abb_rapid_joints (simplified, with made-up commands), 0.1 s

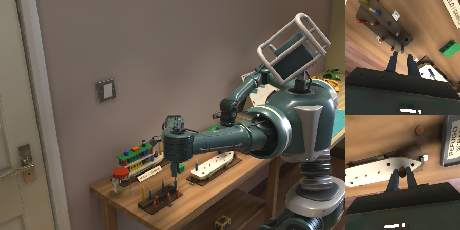R joints 100 20 -108 114 -88 73 -87, 357 -30 76, 1 0 -100, -1 -100 0, 20. L joints 111 73 -118 123 91 -80 79, 365 310 98, 0 0 -100, 50 -87 0, 26. Torso joints 351. Base. Camera -479 1213 817, 64 -68 -36, -73 -68 -2
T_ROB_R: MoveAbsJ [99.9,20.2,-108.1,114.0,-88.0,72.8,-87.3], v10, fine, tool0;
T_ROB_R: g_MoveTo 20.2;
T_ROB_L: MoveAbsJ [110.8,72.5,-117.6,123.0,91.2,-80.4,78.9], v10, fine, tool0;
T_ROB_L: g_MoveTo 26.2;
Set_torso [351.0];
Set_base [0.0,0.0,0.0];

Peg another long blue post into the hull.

T_ROB_R: MoveAbsJ [99.7,20.3,-108.4,114.3,-88.6,72.5,-87.2], v20, fine, tool0;
T_ROB_R: g_MoveTo 0.3;
T_ROB_L: MoveAbsJ [110.4,72.5,-117.7,123.0,90.8,-80.0,79.0], v20, fine, tool0;
Set_base [-0.1,0.0,0.0];
